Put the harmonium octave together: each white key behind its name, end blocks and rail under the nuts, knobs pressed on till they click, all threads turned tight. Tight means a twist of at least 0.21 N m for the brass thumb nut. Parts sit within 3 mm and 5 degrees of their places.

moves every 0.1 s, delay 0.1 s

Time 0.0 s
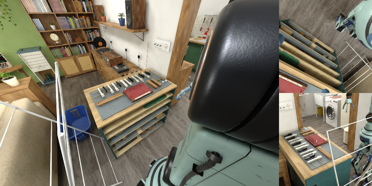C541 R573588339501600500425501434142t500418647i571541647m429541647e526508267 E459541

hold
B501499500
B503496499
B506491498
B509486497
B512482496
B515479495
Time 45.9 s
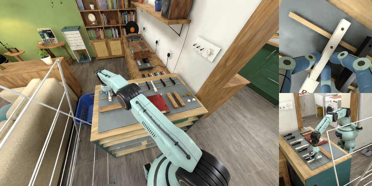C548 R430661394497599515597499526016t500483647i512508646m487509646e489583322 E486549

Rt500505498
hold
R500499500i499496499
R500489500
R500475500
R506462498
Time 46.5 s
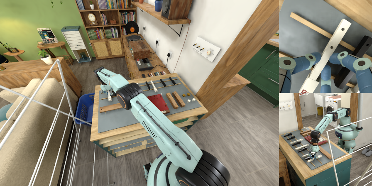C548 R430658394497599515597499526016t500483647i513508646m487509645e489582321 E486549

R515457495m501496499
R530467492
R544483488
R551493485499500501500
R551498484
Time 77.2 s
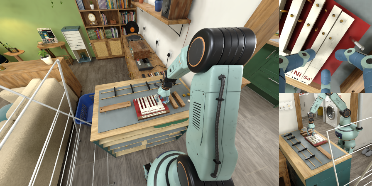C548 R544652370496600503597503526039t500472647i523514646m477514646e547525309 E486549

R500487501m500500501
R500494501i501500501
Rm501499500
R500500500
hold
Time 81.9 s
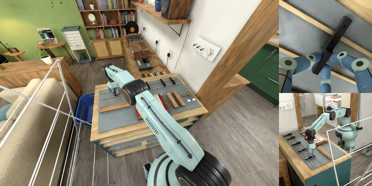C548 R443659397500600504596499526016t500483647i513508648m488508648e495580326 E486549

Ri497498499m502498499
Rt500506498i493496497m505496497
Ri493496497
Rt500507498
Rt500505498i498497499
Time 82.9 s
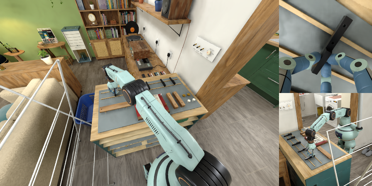C548 R443659397500600504596499526010t500482647i509506646m492506646e495580326 E486549

R503467498
R509458495
R520463488
R533477481
R542489475500500501500
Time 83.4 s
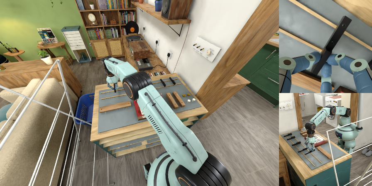C548 R446644395500600505596499526009t500482647i509506646m493506646e499564323 E486549

R544496473
R545499473
R545501473499499500500
R546501473
R545500473
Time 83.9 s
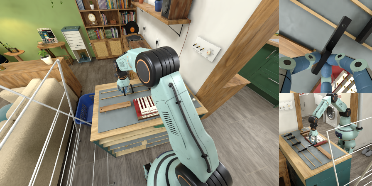C548 R471639381498600505596501527009t500482647i509506646m493506646e514536312 E486549

R544500473500500500500
R544500473
R544501474
R543503474499500500500
R534511480
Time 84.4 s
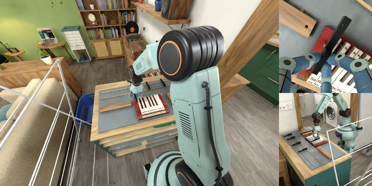C548 R493639368497600506596501528009t500482647i509506646m493506646e528522302 E486549

R519521489
R507520496
R501510499
hold
hold
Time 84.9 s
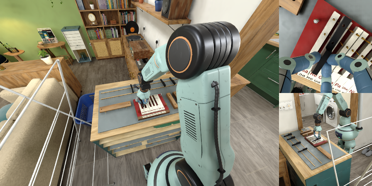C548 R506647360497600505596502528009t500482647i509506646m493506646e531521301 E486549

hold
R499501500502501502500
R499503499504502505500
R500506499504501504500
R501508499503500502500
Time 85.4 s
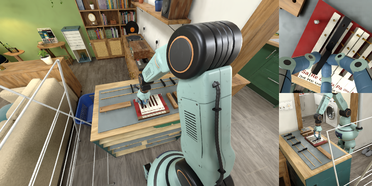C548 R505648360494599508596504526009t500482647i509506646m493506646e532521301 E486549

R500509500
R500509500501500500500
R500509500
R500508501
hold
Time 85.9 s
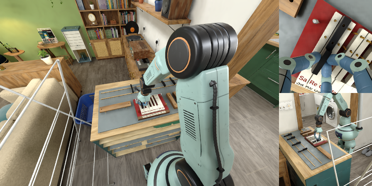C548 R505652360492599511596505526009t500482647i509506646m493506646e531522303 E486549

R500501500
hold
hold
hold
Rt500504498i500499499m500498499
Rt500501499i504501500m494501500
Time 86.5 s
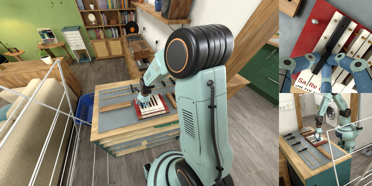C548 R505653360492599511596505526009t500482647i509506646m493506645e531523304 E486549

Rt500499500i508503501m491503501
Rt500499500m491503502
Ri507502501m492503501
R500498500i502501501m497501501
R500487500
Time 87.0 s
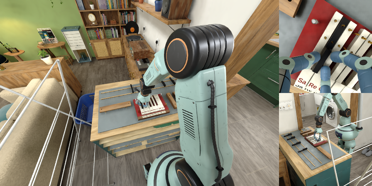C548 R505653360492599511596505526022t500481647i517509646m483510647e531523303 E486549

R499475503m501500500
R494471514499500499500
R487474526
R482485538498500498500
R479495545497500498500
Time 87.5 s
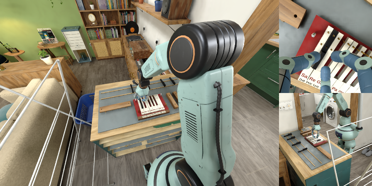C548 R502641368493599510596504526022t500481647i517509647m483510647e531520301 E486549

R478500547497500497500
R478501547497500497500
R478501547497500498500
R478502547497500498500
R479508545498500498500
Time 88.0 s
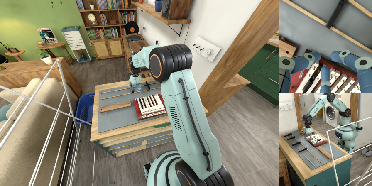C548 R490641393499600502597501526022t500481647i517509647m483510647e523537318 E486549

R481516540
R488522526500500499500
R494524513
R498515505
R499505501
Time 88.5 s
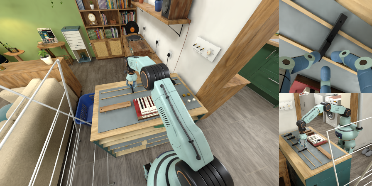C548 R483650407501600500597499526022t500481647i517509647m483510647e516562331 E486549

hold
hold
R500509500t500498500i502501500m498501500
R500518500500499501500
R500518501
